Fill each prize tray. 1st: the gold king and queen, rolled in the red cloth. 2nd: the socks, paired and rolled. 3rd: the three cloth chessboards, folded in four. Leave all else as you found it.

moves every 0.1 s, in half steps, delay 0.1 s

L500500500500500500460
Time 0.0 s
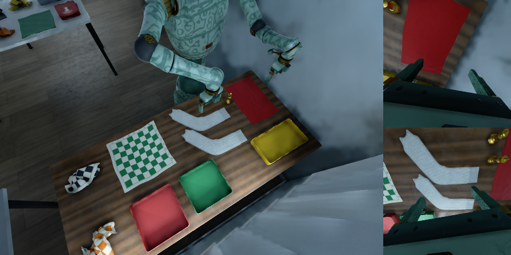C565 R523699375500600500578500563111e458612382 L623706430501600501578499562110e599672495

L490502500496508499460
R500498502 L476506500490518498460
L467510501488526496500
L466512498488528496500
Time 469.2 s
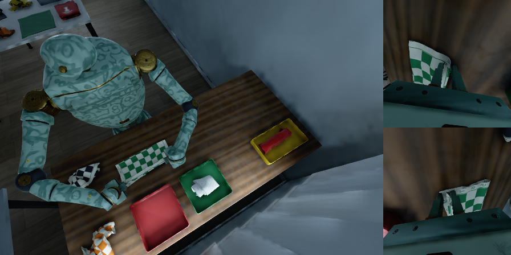C565 R407747277495593536443468575020e342673274 L466747316471593522547534419020e497700374

R512498480496500497500 L512496480496500497500e490502488
R514496480496500497500 L512494480496500497500
R512490480494500497500 L512488480494500497500
R511486482492500497500 L511484482493500495500
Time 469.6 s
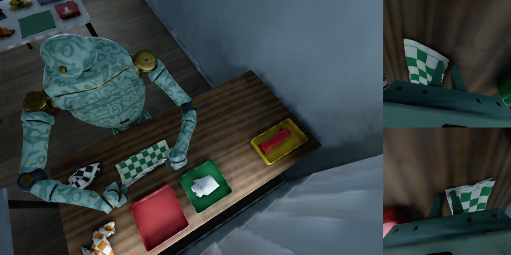C565 R409747273497594534442471576020e345673274 L468747312472594520548531418020e495700372

R506490489494500497500 L506488489
hold
hold
hold
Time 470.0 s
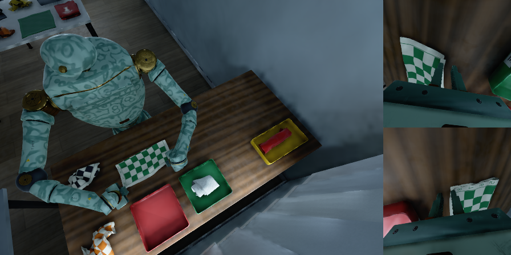C565 R410745271498595531441474577020e345672274 L470745310474595517548528417020e495699371

hold
hold
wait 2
R500480500496488497518 L484472501497490491518
R500462498493478493500 L467446503494480485500
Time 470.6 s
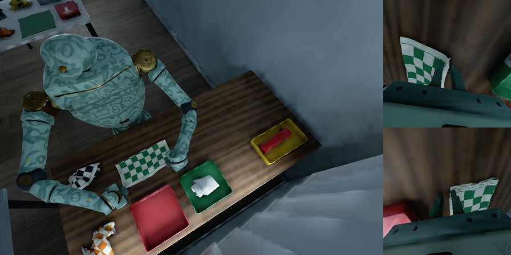C565 R410745271498595530441474576025e345672274 L469744310475595517549528417022e495699371

R498456500493474493500 L461442504493476481500
R498464500493474493500 L459454503495476481500
R500476498493474493500 L457470503496474485500
R498486500495474493500 L455484505497472491500
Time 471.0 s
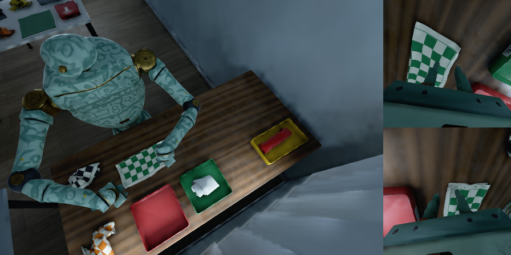C565 R410737270498597524424483563038e342666273 L459733310487599508568514428038e499692369

R498494502497472495500 L452490506499472494500
R498498502497472495500 L450490506499470496500e489498484
R499498504499472496500 L450492506497470495500
R497498504499472496500 L448494507497470495500
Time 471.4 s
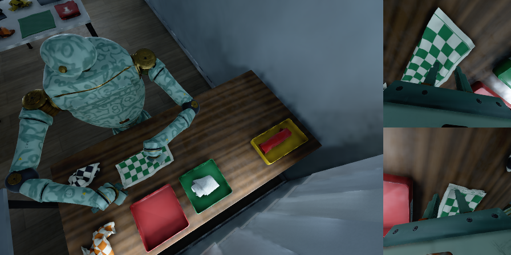C565 R410736270497598522413487548038e342664273 L450731311490599504581510443038e498691367

R497500506499474496500 L448492507497470493500
R497500506497474495500 L448492506499470494500
R497500506497472495500 L448494506499470496500
R497500506498472498500 L448496506497470495500
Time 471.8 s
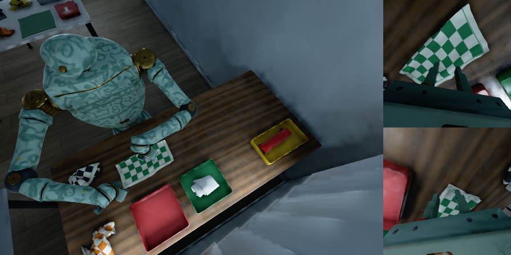C565 R409736271496598519404491527038e342663273 L438730312495600500594505465038e494687360

R499500506498472498500 L448496506497470495500
R499498506499472496500 L447496503497470493500
R497500508497474495500 L447498501497470493500e464488463
R497500508497474495500 L447498499497470495500e461490465
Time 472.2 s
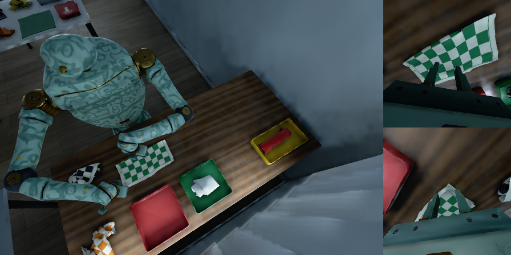C565 R409736272495598517401493509038e343662273 L428729313499600497599500484038e489684355

R498500510499472496500 L448498497496470497500e461488467
R498500510499472496500 L446500495498470498500e459486469
R498502510498472498500 L446504493498470500500e456492470
R498502510498472498500 L445508491496470501500e456498474
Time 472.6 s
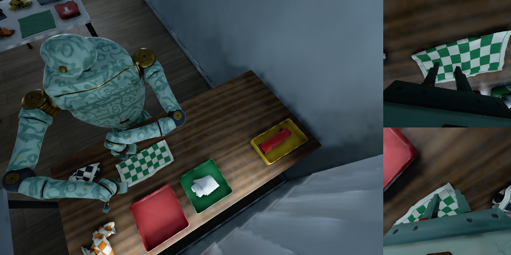C565 R409737274494599514401496486038e343661273 L415730312503600495599497510038e478681346

R498502512499472496500 L445514489496470501500e453502478
R498502512497474495500 L443516486496470501500e449506479
R498502512497474495500 L442520484496470501500e446510483
R498504512499472496500 L444524484496470501500
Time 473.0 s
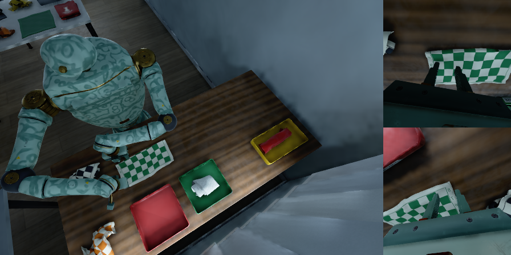C565 R408738277494599511406498466038e342661273 L403734309504600493595498532038e467682341

R498504512499472496500 L444524481496470501500
R498504514499474496500 L446524481496472501500
R499500508498484498500 L465514488496482501500
R499500504 L488504498
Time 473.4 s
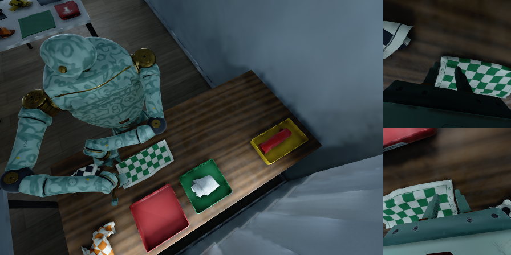C565 R408738279495599509414500450038e342660273 L392738305505599491587500550038e456684339

hold
hold
hold
hold
R498518500501500496497 L503522496502500498497
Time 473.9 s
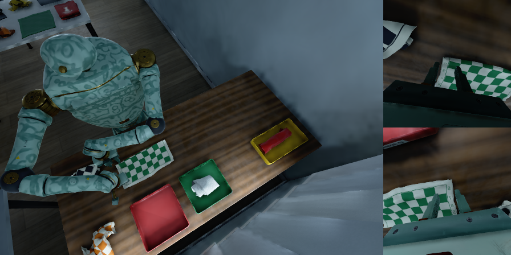C565 R408738279495599509414500449038e342660273 L392739305505599491586500550038e456684339

R496536499499500494500 L506544491507500497500
R496542499 L503548492
R498538500 L502538498
R500528502 L502528502
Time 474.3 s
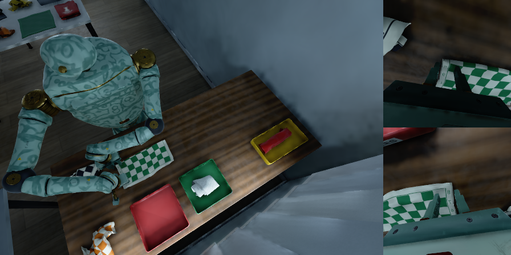C565 R407745279497600509414502449035e341664273 L393746304506600494586497550035e454688340

R500518502 L500518502
R500512500 L500512500
R500508500 L500508500
R500506502
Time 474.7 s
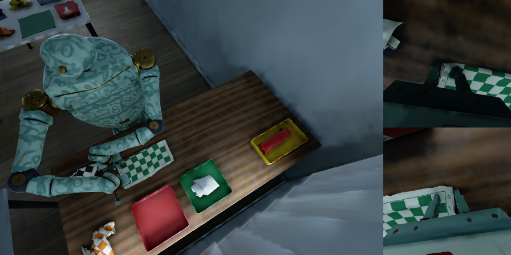C565 R407749279498600509414502450035e341667273 L393751304506600494587498550035e453690341

L500504500
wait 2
R500508500
R500510500
hold
L500504500500500500500
hold
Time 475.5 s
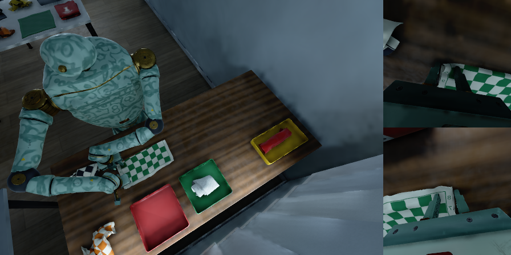C565 R408749279498600508414503450035e341668273 L393751304507600494587497550035e453690341

hold
R498510502500500500493 L500504500500500502493
Le501510504
R498510500502500502493 L500504500500500500493
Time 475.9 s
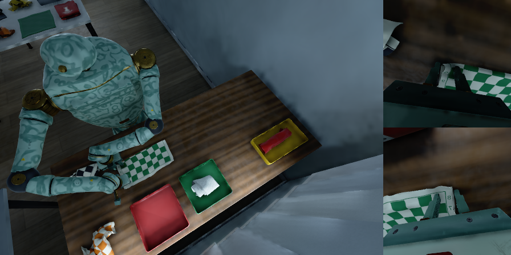C565 R408749279499600508414503449031e341668273 L393751304507600494587497550028e453690341

R498510500501500504493
R496510499499502504493 L500504500500500500493
R496510499500502502493
R494510499500500502493 L498504500500500502494
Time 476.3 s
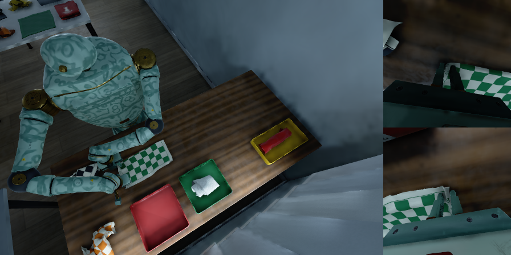C565 R408749279499600509414503450015e341668273 L393751304507600494587497550015e453691341

R494510499500500502495
R494510499500500502496 L500504500500500500497
hold
hold
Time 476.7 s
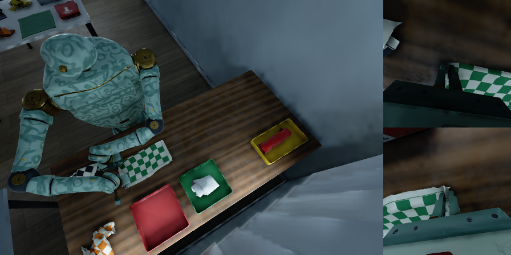C565 R408749279499600509414504450010e341668273 L393751304506600494587497550009e453691341

hold
R496510499501500504497 L500504500500498500497
R496510499501500504497
R494510499500500502497 L500504502500500500497
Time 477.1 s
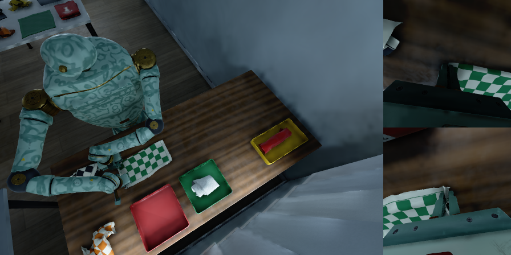C565 R408749279499600509414503449010e341668273 L393751304507600494586497550003e453691341

hold
hold
L500504500500500500504
hold
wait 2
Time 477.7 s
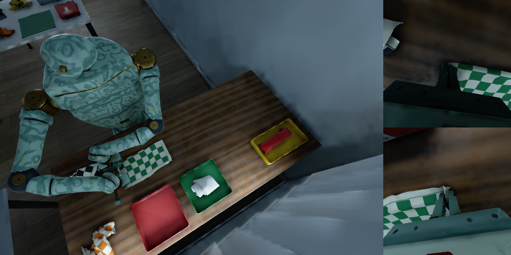C565 R408749279499600509414504449010e341668273 L393750304507600493587498550002e453691341

R496506499502502502495 L500502502500500500490
R496502499 L500500502
R496496499500500502500 L500496500
R498490500 L500490502
R502480500 L500480502
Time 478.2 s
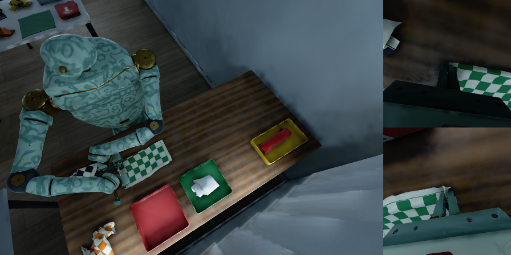C565 R407749279498600509414503450008e341667273 L393750304507600493587498550002e454691341

R504472501 L502470502502500498500
R506464501502500498500 L503462505503500496500
R506460501503500496500e496474497 L505460505503500496500
R504472503 L504474503
